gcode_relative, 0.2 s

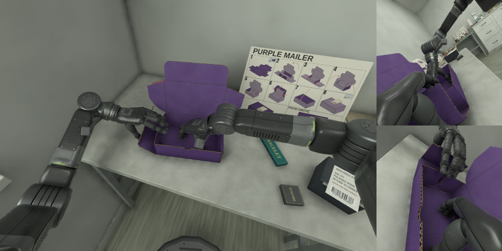R 489 13 18, 2 2 -100, 58 82 2, 81, tips 15 -2 124, 21 94 125, 3 94 125, -12 95 122, -27 95 107. L 479 161 75, -3 -52 -85, 5 85 -52, 96, tips 16 14 122, 21 -106 124, 4 -106 125, -12 -107 122, -28 -104 102. Base. Head 3 44. Camera 110 5 545, 67 4 -74, 5 -100 0

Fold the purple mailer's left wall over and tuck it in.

T1 G91 G1 X0.0 Y0.0 Z0.0 A0.0 B0.0 C0.0 S80.0
T1 M100 (middle) 1.0 -0.4 -0.1
T2 G91 G1 X-0.8 Y-8.9 Z9.9 A-3.0 B0.1 C0.0 S96.0
T2 M100 (thumb) -0.8 -1.2 -0.1
